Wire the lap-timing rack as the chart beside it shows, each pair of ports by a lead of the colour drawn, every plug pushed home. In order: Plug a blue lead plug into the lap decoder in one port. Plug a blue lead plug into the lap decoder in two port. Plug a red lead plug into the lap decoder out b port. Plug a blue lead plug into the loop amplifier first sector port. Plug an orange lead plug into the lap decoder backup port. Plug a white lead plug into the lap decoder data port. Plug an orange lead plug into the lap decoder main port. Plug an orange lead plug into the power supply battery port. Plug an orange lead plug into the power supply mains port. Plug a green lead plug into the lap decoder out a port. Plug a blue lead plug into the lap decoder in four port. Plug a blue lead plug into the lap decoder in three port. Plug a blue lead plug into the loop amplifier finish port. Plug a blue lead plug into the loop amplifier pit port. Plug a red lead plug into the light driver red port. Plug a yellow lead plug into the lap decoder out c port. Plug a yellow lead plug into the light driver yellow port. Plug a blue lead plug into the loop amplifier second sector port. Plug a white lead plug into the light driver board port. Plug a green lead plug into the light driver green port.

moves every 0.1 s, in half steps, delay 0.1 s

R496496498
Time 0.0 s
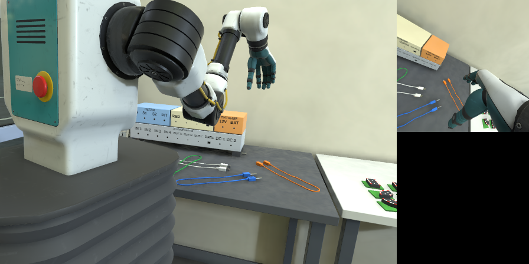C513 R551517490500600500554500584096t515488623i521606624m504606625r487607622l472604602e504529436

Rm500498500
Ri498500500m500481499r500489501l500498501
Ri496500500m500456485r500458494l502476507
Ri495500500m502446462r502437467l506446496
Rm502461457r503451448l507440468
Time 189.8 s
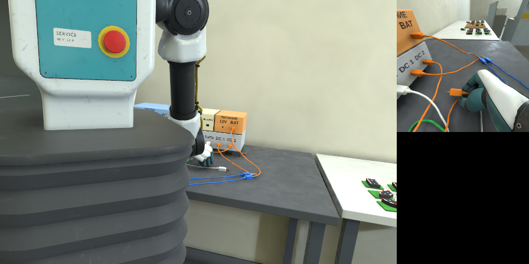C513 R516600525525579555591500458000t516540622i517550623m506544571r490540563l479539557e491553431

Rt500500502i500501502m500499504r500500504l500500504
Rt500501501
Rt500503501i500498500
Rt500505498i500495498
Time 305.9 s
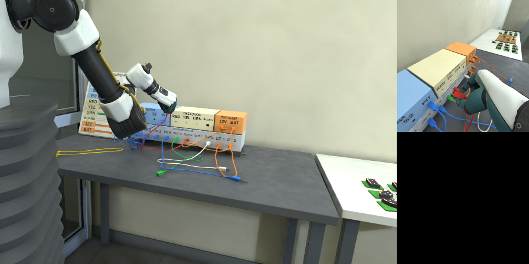C513 R473553552505582557600500491003t516534624i517558626m507545562r490543556l478542551e449544451

R505534521503532499500t504524491i504475489
R504546531503516499500t503516495i502482493
R507550542t502511497i501488496
R505540537t501513496i502486495
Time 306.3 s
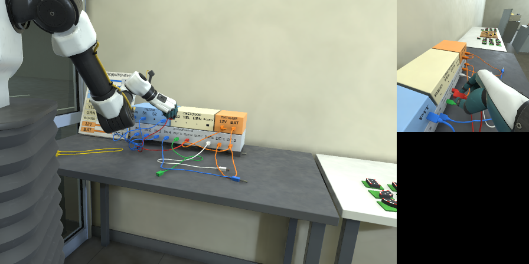C513 R475560557517581556596500472003t518533624i516558625m507545562r490543556l478542551e438543459

R501520519502500501500t501517494i503483493
Rt501520493i503481492
Rt500512496i502488495
Ri502488496
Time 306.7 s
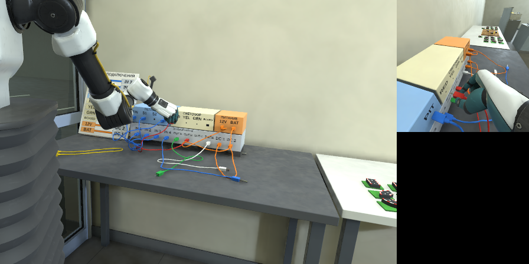C513 R476566562517581556596500471004t518533624i516558625m507545562r490543556l478542551e436542463

hold
R499496497
R499494497
R500494496
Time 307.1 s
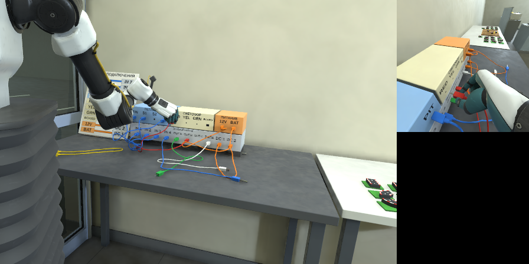C513 R476566562517581556596500471004t517533624i516559626m507545562r490543556l478542551e436542463

hold
hold
hold
R501500507500504500500
R501504514500506500500
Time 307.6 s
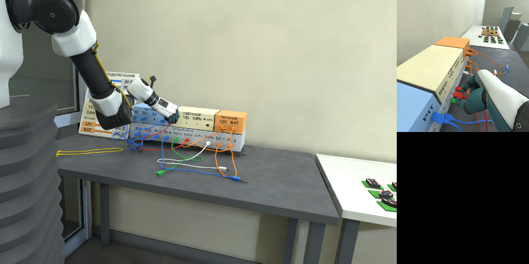C513 R476566562517581556596500471004t517533624i516559626m507545562r490543556l478542551e436542463

R500502516
R500500509500502500500
R501496507
R502496505501502498500
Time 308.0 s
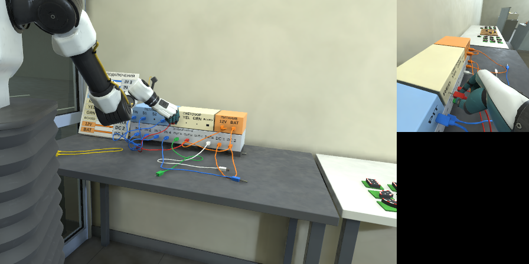C513 R477567565519581556595500468004t517533624i516559626m507545562r490543556l478542551e434539467

R502496505501508498500
R500496504500512500500
R500496504
R499496502500504500500t502514496i503483494
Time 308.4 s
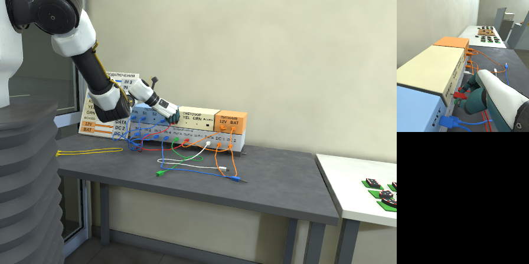C513 R477567566522581555593500464004t515533624i516559626m507545562r490543556l478542551e433537470

Rt503517494i504481492
R500496500t503520493i504478491
Rt504526490i504473487
R499494502501502498500t505530487i504469484
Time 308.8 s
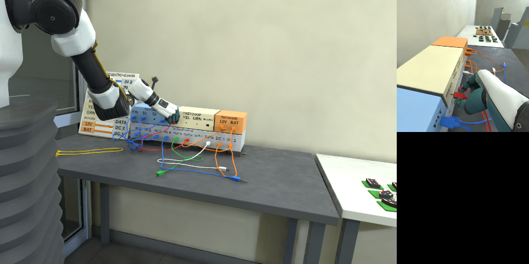C513 R477567566523581554592500462003t515534624i518559626m507545562r490543556l478542551e432536471

R499494502501506498500
R498496504500510500500
R498496508500510500500
R501496512502510501500
